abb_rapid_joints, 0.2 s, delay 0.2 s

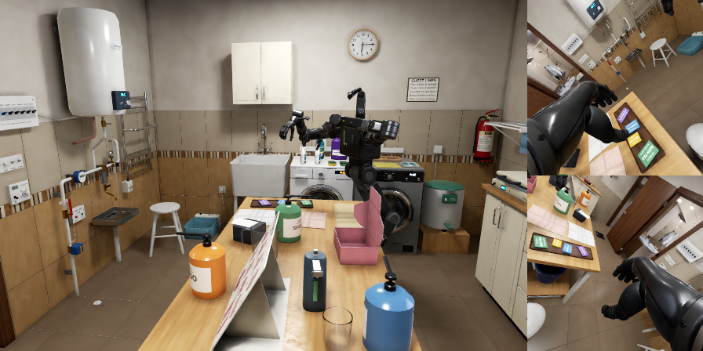R joints 66 58 -34 119 78 -77 18, 450 -201 1212, 21 15 -97, 79 55 26, 64, tips 15 7 124, 21 87 125, 4 86 125, -12 88 121, -27 89 109. L joints 126 68 -108 120 92 -47 22, 448 199 1213, 21 -15 -97, -79 55 -26, 64, tips 15 -7 125, 21 -87 126, 4 -86 125, -13 -87 122, -27 -89 109. Torso joints 374. Base. Camera 1345 2179 1537, -28 -93 -23, -96 29 -1
T_ROB_R: MoveAbsJ [65.9,57.6,-34.4,119.4,78.0,-77.2,18.3], vmax, fine, tool0;
T_ROB_R: g_MoveTo 64.4;
T_ROB_R: Set_thumb [15.2,7.0,123.9];
T_ROB_R: Set_index [21.0,86.6,125.2];
T_ROB_R: Set_middle [3.7,86.2,125.2];
T_ROB_R: Set_ring [-12.4,87.5,121.5];
T_ROB_R: Set_little [-27.2,89.5,109.0];
T_ROB_L: MoveAbsJ [125.7,67.7,-107.8,119.8,91.6,-47.4,22.0], vmax, fine, tool0;
T_ROB_L: g_MoveTo 64.2;
T_ROB_L: Set_thumb [15.3,-7.3,124.8];
T_ROB_L: Set_index [20.8,-86.6,125.7];
T_ROB_L: Set_middle [3.9,-86.4,125.3];
T_ROB_L: Set_ring [-12.6,-87.5,121.5];
T_ROB_L: Set_little [-27.3,-88.8,109.3];
Set_torso [373.8];
Set_base [0.0,0.0,0.0];

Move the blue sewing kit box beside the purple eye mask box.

T_ROB_R: Set_thumb [15.3,7.1,123.9];
T_ROB_R: Set_index [21.0,87.2,124.9];
T_ROB_R: Set_middle [3.7,85.8,125.1];
T_ROB_R: Set_ring [-12.3,87.1,121.2];
T_ROB_R: Set_little [-27.8,89.5,108.9];
T_ROB_L: g_MoveTo 64.5;
T_ROB_L: Set_thumb [15.4,-7.0,124.8];
T_ROB_L: Set_index [20.8,-86.8,125.7];
T_ROB_L: Set_middle [3.9,-86.6,125.3];
T_ROB_L: Set_ring [-12.6,-88.2,121.5];
T_ROB_L: Set_little [-27.3,-90.0,109.3];
Set_base [-4.2,0.1,-7.9];
